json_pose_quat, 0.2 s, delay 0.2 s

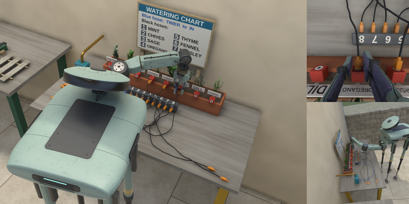R 719 -261 133, 0 0 -100, 17 99 0, 26. Base. Camera -701 -386 1320, 72 14 -67, 25 -97 6
{"arm": {"position": [0.719, -0.261, 0.133], "rotation": [0.000, -0.086, -0.996, -0.001], "gripper": 0.026}, "base": [0.000, 0.000, 0.000]}

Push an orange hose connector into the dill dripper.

{"arm": {"position": [0.717, -0.260, 0.146]}}
